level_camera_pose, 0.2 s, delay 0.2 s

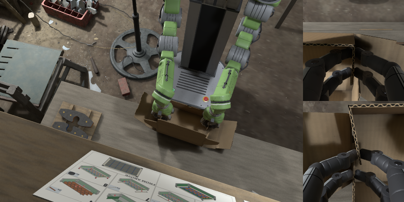R 32 1352 483, 0 100 -1, 94 0 -33, 0, tips 19 2 141, 18 15 146, -18 7 143, -18 -7 143. L 264 1352 441, -1 100 -4, 94 -1 -34, 0, tips 19 6 147, 18 -8 146, -18 -8 147, -18 6 147. Base. Camera 1400, -1 92 38, 100 2 0
R508838371500600499594500467000t500500500i500500500m500500500r500500500 L566838360499600496594499466000t500500500i500500500m500500500r500500500 B500500500

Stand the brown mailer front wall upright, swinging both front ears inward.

R508839370500600500594500467000t500522482i500479491m500488494r500512494 L566830360496599489594500467004t500503500i500497500m500497499r500504500
